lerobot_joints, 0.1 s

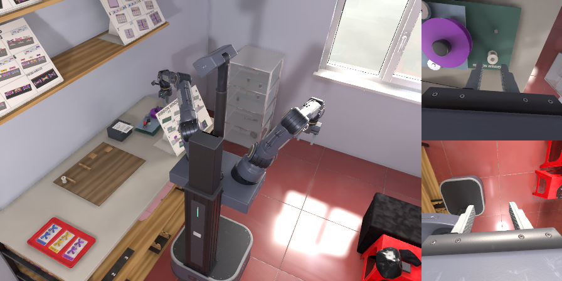R joints -16 -12 -29 112 -26 75 -6, 297 -365 306, 0 0 -100, -1 -100 0, 62. L joints 31 57 -39 44 21 69 39, 471 644 97, 0 0 -100, 100 8 0, 32. Torso joints 536. Base. Camera -1192 -511 1441, 69 33 -64, 46 -89 4
{"right_j1.pos": -16.2, "right_j2.pos": -11.6, "right_j3.pos": -29.1, "right_j4.pos": 112.4, "right_j5.pos": -26.1, "right_j6.pos": 74.5, "right_j7.pos": -6.0, "right_grip.pos": 56, "left_j1.pos": 31.2, "left_j2.pos": 56.9, "left_j3.pos": -39.3, "left_j4.pos": 44.5, "left_j5.pos": 21.0, "left_j6.pos": 69.1, "left_j7.pos": 39.3, "left_grip.pos": 29, "t1.pos": 536.2, "forward.pos": 0.0, "left.pos": 0.0, "turn_left.pos": 0.0}

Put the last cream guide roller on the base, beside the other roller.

{"right_j1.pos": -16.2, "right_j2.pos": -11.6, "right_j3.pos": -29.1, "right_j4.pos": 112.4, "right_j5.pos": -26.1, "right_j6.pos": 74.6, "right_j7.pos": -6.0, "right_grip.pos": 56, "left_j1.pos": 30.9, "left_j2.pos": 50.8, "left_j3.pos": -40.3, "left_j4.pos": 50.9, "left_j5.pos": 20.0, "left_j6.pos": 68.8, "left_j7.pos": 37.8, "left_grip.pos": 29, "t1.pos": 536.0, "forward.pos": 0.0, "left.pos": 0.0, "turn_left.pos": 0.0}
